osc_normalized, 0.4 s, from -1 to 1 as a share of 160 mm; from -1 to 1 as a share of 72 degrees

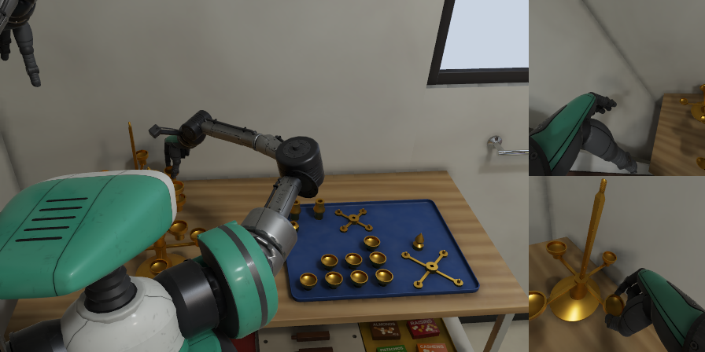R 655 -335 138, 4 21 -98, 99 -14 1, 22, tips 15 21 124, 15 72 125, 7 45 63, -10 42 56, -22 42 51. L 478 -4 586, 11 3 -99, -95 -28 -12, 96, tips 15 12 123, 21 -106 124, 4 -106 125, -13 -107 122, -28 -104 102. Base. Camera -484 89 967, 68 -44 -58, -54 -84 1

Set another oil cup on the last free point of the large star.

[0.001, -0.003, -0.017, 0.000, 0.000, 0.000, 0.85, -0.008, -0.091, 0.021, -0.015, 0.088, 0.022, 0.000, 0.000, 0.000, 0.000, 0.000, 0.000, 0.000, 0.000, 0.000, 0.000, 0.000, 0.000, 0.000, 0.000, 0.000, -1.00, 0.000, 0.000, 0.000, 0.000, 0.000, 0.000, 0.000, 0.000, 0.000, 0.000, 0.000, 0.000, 0.000, 0.000, 0.000, 0.000, 0.000, 0.000]
